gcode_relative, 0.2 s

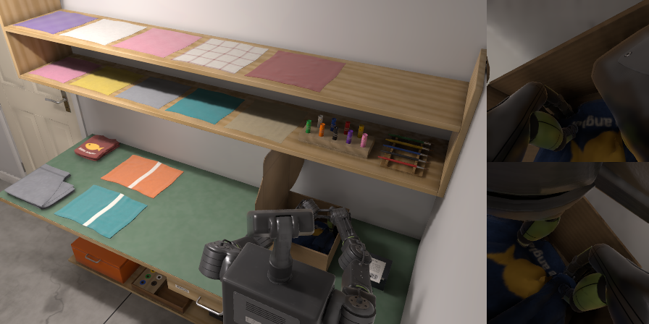R 702 16 29, 6 -2 -100, 94 34 5, 2, tips 16 42 122, 21 58 125, 4 59 124, -12 56 121, -28 58 109. L 705 121 24, 6 -2 -100, -91 -40 -4, 6, tips 16 -38 123, 21 -58 125, 4 -60 125, -13 -56 122, -28 -57 109. Base. Camera -698 -260 1384, 72 38 -58, 46 -89 0

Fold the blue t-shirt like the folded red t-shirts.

T1 G91 G1 X0.0 Y0.0 Z0.7 A0.0 B0.0 C0.0 S0.0
T1 M100 (middle) 0.0 -1.0 -0.4
T1 M100 (ring) 0.0 -1.2 0.1
T2 G91 G1 X0.2 Y0.0 Z0.5 A0.0 B0.0 C0.0 S0.0
T2 M100 (thumb) 0.1 -1.5 -0.9
T2 M100 (middle) 0.6 1.9 -0.2
T2 M100 (ring) -0.1 1.5 0.0
T2 M100 (little) -0.1 1.5 0.0
